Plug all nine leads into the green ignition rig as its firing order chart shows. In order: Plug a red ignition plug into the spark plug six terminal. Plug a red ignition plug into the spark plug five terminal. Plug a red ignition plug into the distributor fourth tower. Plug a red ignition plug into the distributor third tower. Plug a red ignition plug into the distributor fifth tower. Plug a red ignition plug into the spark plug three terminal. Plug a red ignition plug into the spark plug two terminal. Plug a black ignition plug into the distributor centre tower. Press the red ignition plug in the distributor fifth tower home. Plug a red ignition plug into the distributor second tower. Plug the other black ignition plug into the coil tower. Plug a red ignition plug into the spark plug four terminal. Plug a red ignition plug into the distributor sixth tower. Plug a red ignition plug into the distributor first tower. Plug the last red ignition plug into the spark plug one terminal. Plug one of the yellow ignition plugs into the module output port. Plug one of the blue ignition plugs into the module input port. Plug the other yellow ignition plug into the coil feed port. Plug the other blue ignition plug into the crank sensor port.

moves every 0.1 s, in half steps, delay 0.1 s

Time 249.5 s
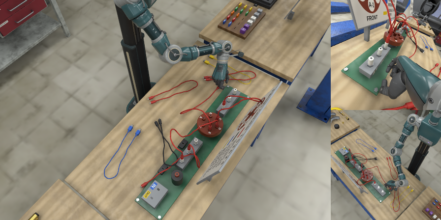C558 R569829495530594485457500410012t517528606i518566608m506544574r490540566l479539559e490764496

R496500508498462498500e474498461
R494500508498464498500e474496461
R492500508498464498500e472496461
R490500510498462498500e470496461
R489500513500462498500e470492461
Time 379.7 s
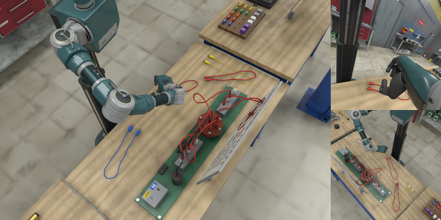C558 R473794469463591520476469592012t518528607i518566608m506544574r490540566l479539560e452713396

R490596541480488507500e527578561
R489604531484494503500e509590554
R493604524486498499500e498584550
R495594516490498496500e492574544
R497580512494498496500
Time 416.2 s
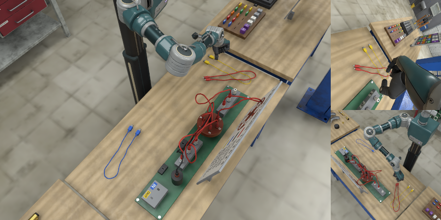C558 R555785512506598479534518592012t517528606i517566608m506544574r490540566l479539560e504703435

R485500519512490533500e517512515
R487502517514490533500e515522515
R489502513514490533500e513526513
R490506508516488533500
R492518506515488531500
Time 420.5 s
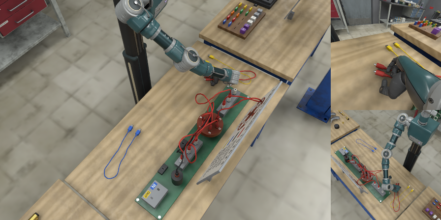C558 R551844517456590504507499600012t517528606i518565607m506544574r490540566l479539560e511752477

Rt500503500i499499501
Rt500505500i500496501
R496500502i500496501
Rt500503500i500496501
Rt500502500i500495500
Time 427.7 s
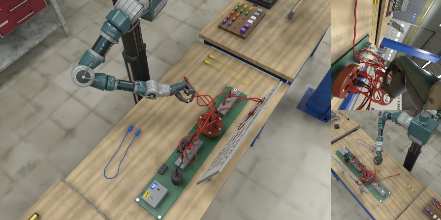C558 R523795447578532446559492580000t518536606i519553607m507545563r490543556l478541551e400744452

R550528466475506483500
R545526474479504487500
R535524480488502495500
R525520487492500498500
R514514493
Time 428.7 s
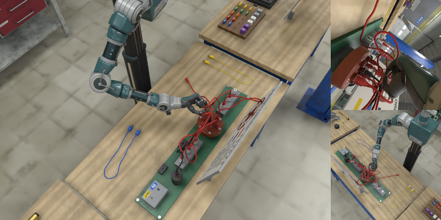C558 R536804437578512439561500579000t518536606i519553607m507545563r490543556l478541551e412756455

hold
R498516502506502496500
R498532500510502490500e518512499
R500532500
R500520500
R500512504
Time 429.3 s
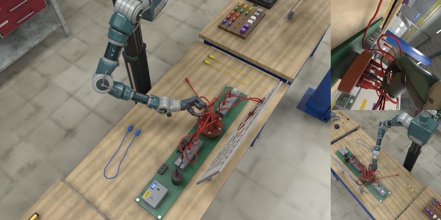C558 R536809437578511439562494578000t518536606i519553607m507545563r490543556l478541551e415758455

R500510504
R500508502
R500506502
hold
R498504502
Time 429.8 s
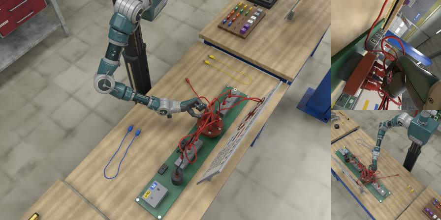C558 R536811437578511439562494578000t517536606i519553607m507545563r490543556l478541551e416759456

hold
hold
R498508500504500498500
R496512500506500498500
R496516500506502498500
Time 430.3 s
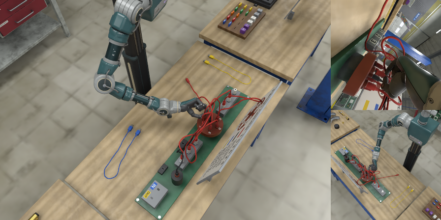C558 R536812437579511439562492578000t517536606i519553607m507545563r490543556l478541551e417759455

R494520500504502498500
R494524500504500500500
R494526500
R496520500502500500500
R496518500
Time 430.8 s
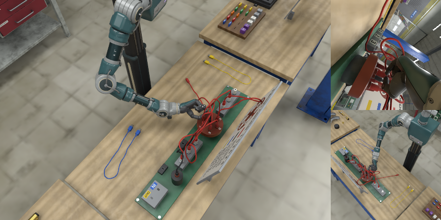C558 R535814437579511439561488578000t516537606i519554608m507545563r490543556l478541551e418760456

hold
hold
R498508500496500506500
R500500502494500506500
R500496502496500504500
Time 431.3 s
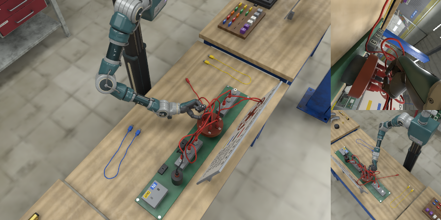C558 R535814437579511439562490578000t516537606i519553608m507545563r490543556l478541551e417760456

R500494502496500502500
R500494502
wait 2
R500496502t503517490i503485490m500500501r500500501
R500498502t501507495i501496495m500498503r500499502l500499501
Rt501496500i499508500m500500506r500499505l501498505
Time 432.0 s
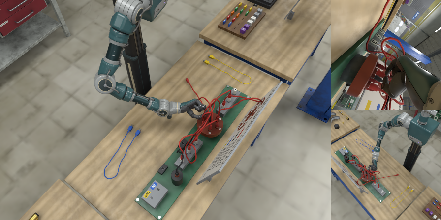C558 R536813437579511439562492578000t517536606i519553607m507544564r490543557l478541551e417760456

Rt500491500i498513500m500499506r500498505l501498508
R494496504i498513501
R488492507t500494501i499507501m500498504r500500502
R480484511i500501500m500500505r500500502
R475476513502500500500i500499500r500500502l500500501
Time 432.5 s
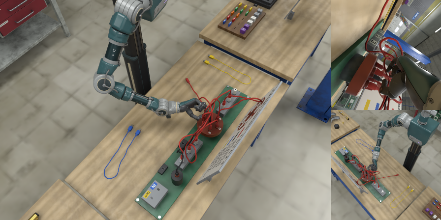C558 R534812438579511439562492578012t517528606i517567608m507542571r490541562l479539559e415759456

R470472507510500500500r500500502
R468468498520502499500t500501500r500500502
R464470498528502501500
R460474502534500504500r500499501
R458480508536500508500r500499501
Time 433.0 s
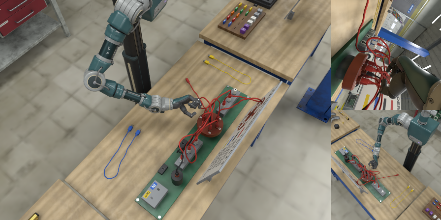C558 R525805438578522441562479575012t518528607i517566608m507543574r490541565l479539560e407751454

R459486514537500510500
R461488520537498510500
R465490522537498512500
R467494524535496514500e496438462
R467496528533494514500e506440460
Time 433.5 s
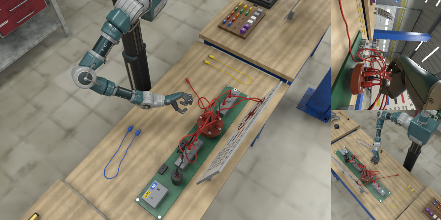C558 R514802442575548455565461565012t518528607i517566608m507543575r490540566l479539560e400736447

R469498531533494514500
R472500535533494516500
R472500539533492518500
R474500541533492518500
R478500547531492519500
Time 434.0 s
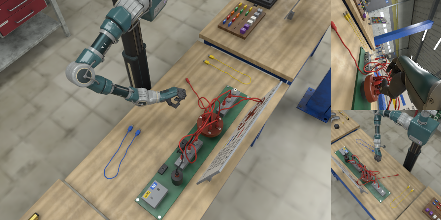C558 R505803454567572481568451555012t518528607i517566608m507543575r490540566l479539560e403719436

R482500549531490521500
R484500553529490523500
R489500557527492525500
R493500560527494527500
R497498560525494527500
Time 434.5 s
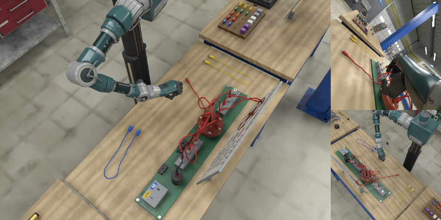C558 R501804467552585505574452548012t518528607i517566608m507543575r490540566l479539560e406715432

R501498562523494529500
R503500562523496531500
R507500556519498527500
R508500550515500523500
R508500548513500521500
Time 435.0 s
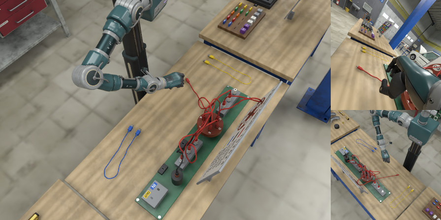C558 R502804485527593526584464541012t518528607i517566608m507543575r490540566l479539560e413718429

R512500547513500523500
R516504549511502525500
R521510553509502528500e555528487
R525526561508502532500e562548495
R527546565506502534500e574566504
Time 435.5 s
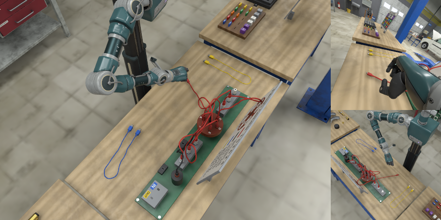C558 R505807498504594535591482538012t518528607i517566608m507543575r490540566l479539560e428725425

R533566559502504532500e579576514
R532580549497504528500
R526578535495502520500
R517570523493500514500
R511554512492500508500
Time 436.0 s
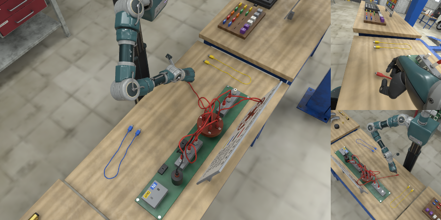C558 R512825509484593534593503536012t518528607i517566608m507543575r490540566l479539560e444741430

R506538506
R504524502498500500500
R500514502
hold
R500502502
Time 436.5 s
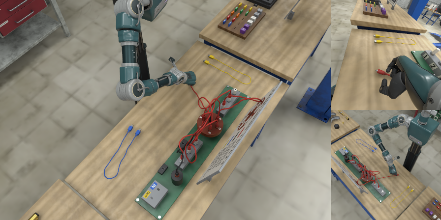C558 R513833510481593532593507536012t518528607i517566608m507543575r490540566l479539560e449747433

hold
hold
hold
R523520513504500502500
R541540520510500504500
R535542514508502504500
